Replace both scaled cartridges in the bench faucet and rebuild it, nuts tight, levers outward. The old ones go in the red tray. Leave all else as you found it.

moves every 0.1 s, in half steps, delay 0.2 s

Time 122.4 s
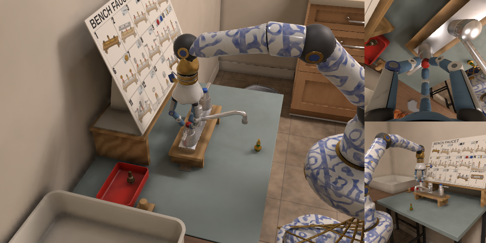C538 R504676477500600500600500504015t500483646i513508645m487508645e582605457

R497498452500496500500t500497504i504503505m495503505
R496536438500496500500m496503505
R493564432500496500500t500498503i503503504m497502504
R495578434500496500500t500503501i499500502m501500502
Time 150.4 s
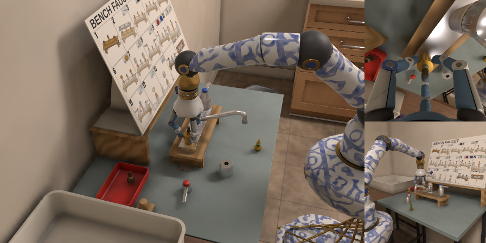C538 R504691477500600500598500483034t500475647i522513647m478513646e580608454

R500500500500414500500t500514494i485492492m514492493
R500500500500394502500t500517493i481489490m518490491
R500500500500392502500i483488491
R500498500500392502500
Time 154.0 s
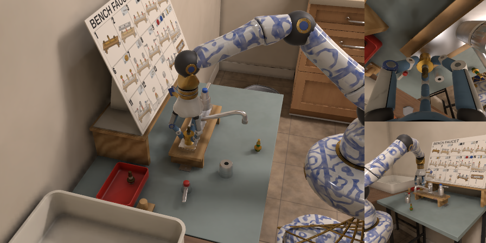C538 R504691477500600500600500509030t500477646i520511646m480512646e582611494

R500498500t500512495i488490494m512492494
R500496500t500504498i496497498m504497498
Rt500499500i501500500m499500500
Rt500499500i501500500m499501500
Rt500498500i501500500m499501500
R502498500500508500500t500498500i502501500m499501500
R502498500500546500500t500496500i503502500m497502500
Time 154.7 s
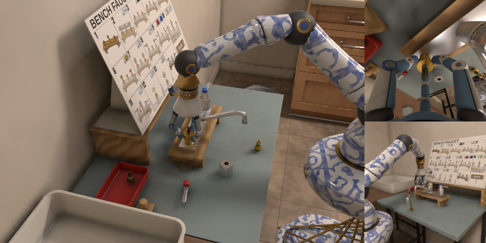C538 R504691477500600500600500509034t500475647i521512646m478513646e582611494

R500498500500586498500t500498500
R500498500500604498500t500498500m498501500
R500498500500608498500i501501500
R500498500502608498500
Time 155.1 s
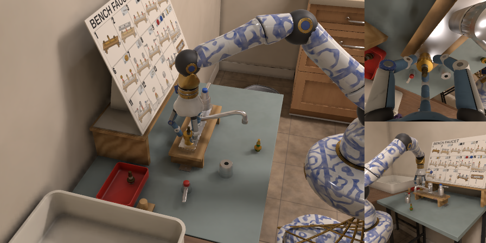C538 R504691477500600500597500476040t500471647i524514646m476514646e583610492

R500498500502608498500m499500500
R500498498500608498500i501500500
R500496498500608498500
R500498500500608498500
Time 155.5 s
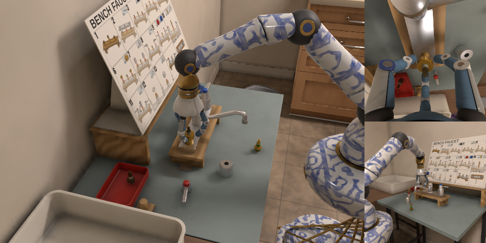C538 R504690477500600500549500413042t500471647i525514646m475514646e583607487

R500498500500608498500
R500498500500608498500
R500500500502608498500
R500500500502608498500
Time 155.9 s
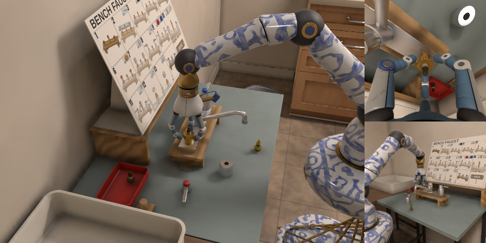C538 R504690477500600500470500405042t500471647i525514647m474515646e583606482

R500500500500608498500
R500500500500608498500
R500498500500610498500
R500498500500608498500
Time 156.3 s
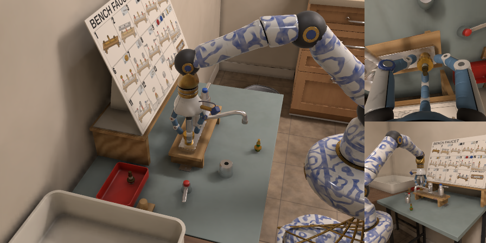C538 R504690477500600500410500457042t500471647i526514647m474515646e583605477

R500500500502608498500
R500500500502610498500
R502498500500608500500
R502498500500606500500
